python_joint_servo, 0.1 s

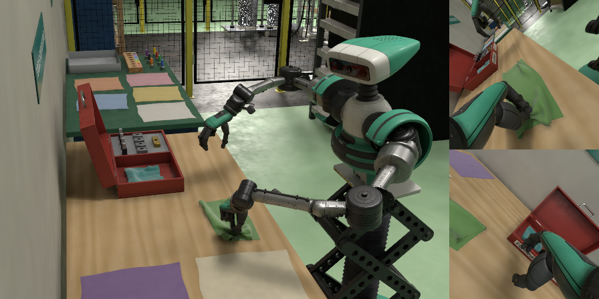R joints 86 84 -76 125 -115 58 -141, 495 -281 149, 9 0 -100, 98 16 9, 56, tips 15 11 124, 24 82 125, 7 82 125, -10 40 66, -22 39 60. L joints 75 43 -75 86 105 -64 -58, 519 98 22, 0 -2 -100, 0 100 -2, 0, tips 12 -40 123, 23 -46 124, 6 -49 125, -10 -43 56, -22 -42 51. Torso joints 228. Base. Camera 978 1469 951, -26 -87 -41, -96 28 2
right.servo_j([1.509, 1.460, -1.328, 2.188, -2.015, 1.015, -2.456])
right.gripper.move(0.056)
right.move_thumb(0.015, 0.011, 0.124)
right.move_index(0.024, 0.082, 0.125)
right.move_middle(0.007, 0.082, 0.125)
right.move_ring(-0.010, 0.040, 0.066)
right.move_little(-0.022, 0.039, 0.060)
left.servo_j([1.310, 0.752, -1.317, 1.495, 1.835, -1.108, -1.008])
left.gripper.move(0.000)
left.move_thumb(0.012, -0.040, 0.123)
left.move_index(0.023, -0.046, 0.124)
left.move_middle(0.006, -0.049, 0.125)
left.move_ring(-0.010, -0.043, 0.056)
left.move_little(-0.022, -0.042, 0.051)
torso.move(0.228)
base.move(0.000, 0.000, 0.000)

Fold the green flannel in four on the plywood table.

right.move_ring(-0.010, 0.040, 0.065)
right.move_little(-0.021, 0.040, 0.059)
left.servo_j([1.310, 0.751, -1.317, 1.494, 1.835, -1.108, -1.009])
left.move_thumb(0.016, -0.039, 0.121)
left.move_index(0.024, -0.057, 0.125)
left.move_middle(0.006, -0.060, 0.124)
left.move_ring(-0.010, -0.041, 0.062)
left.move_little(-0.021, -0.040, 0.055)
